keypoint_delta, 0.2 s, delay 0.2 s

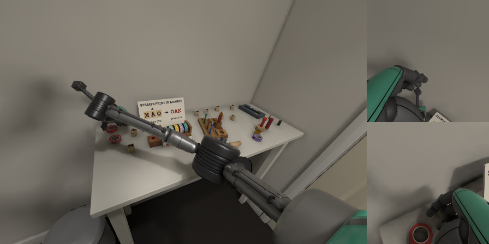R -266 348 463, -47 86 21, 41 0 91, 36, tips 15 12 124, 15 81 125, 7 44 74, -10 40 66, -22 39 60. L -214 -27 185, 48 32 82, 87 -9 -48, 96, tips 15 12 123, 21 -106 124, 4 -106 125, -13 -107 122, -28 -104 102. Base. Head -25 21. Camera 386, 6 55 83, 99 -11 0

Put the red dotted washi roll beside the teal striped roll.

R498519501501500505498500496t501501500i500500500m500500501r500500501l501500500 L500500500 B500500500 E499500
